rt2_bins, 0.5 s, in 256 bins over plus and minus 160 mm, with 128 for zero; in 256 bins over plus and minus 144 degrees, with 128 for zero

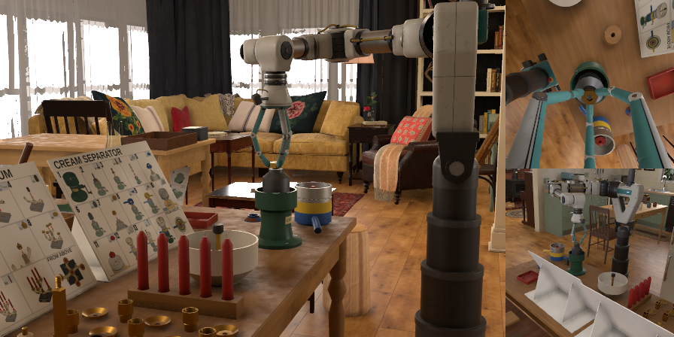R 451 -101 217, 0 0 -100, 61 -79 0, 24, tips 0 -19 199, 16 9 199, -16 9 199. Base. Camera 63 1535 457, 26 -95 -15, -96 -26 -1

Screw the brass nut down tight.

0 128 128 128 128 128 73 241 128 128 128 128 128 128 128 127 128 128 128 128
